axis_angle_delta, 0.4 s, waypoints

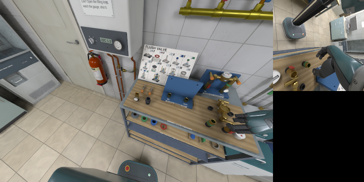R 383 -402 1031, 44 8 -89, -50 85 -17, 44, tips 15 17 124, 24 76 125, 6 76 125, -10 40 66, -22 39 60. Base. Camera 128 11 1446, 64 14 -75, 21 -98 0

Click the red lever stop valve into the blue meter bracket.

position: 2.0 -7.9 -5.1; rotation: 0.32 0.28 -0.91 22.9; gripper: 4.4; thumb: 0.0 -0.1 0.0; middle: 0.0 0.0 0.0; ring: 0.0 -0.1 0.0; little: 0.0 0.0 0.0
base: 0.0 0.0 0.0
